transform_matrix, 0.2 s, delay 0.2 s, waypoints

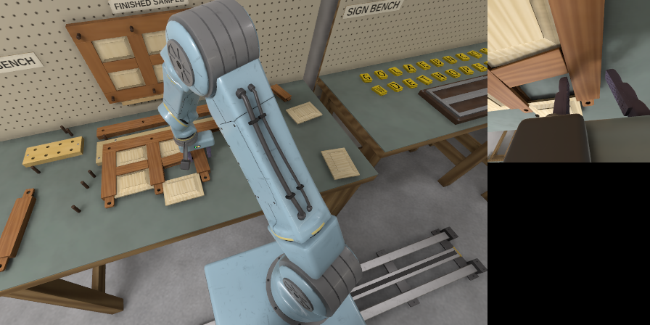R 505 175 30, -1 0 -100, 0 -100 0, 51. Base. Camera 10 161 635, 56 -19 -80, -31 -95 0
matrix: 1.000 0.003 -0.006 0.505 0.003 -1.000 0.000 0.175 -0.006 0.000 -1.000 0.030; gripper: 0.051
base: 0.000 0.000 0.000

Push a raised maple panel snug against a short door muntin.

matrix: 1.000 0.009 -0.004 0.457 0.009 -1.000 0.000 0.199 -0.004 0.000 -1.000 0.054
base: 0.000 0.001 0.000
